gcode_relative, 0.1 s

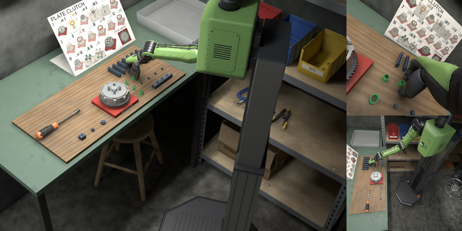R 490 -373 885, 0 0 -100, 84 -54 0, 15, tips 15 26 125, 15 68 125, 6 44 74, -10 41 66. Base. Camera -66 1321 2317, 15 -71 -69, -97 -24 4

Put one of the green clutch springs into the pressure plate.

G91 G1 X0.0 Y0.0 Z0.0 A0.0 B0.0 C0.0 S9.4
M100 (thumb) -0.1 7.3 -0.1
M100 (index) 0.3 -5.4 0.0
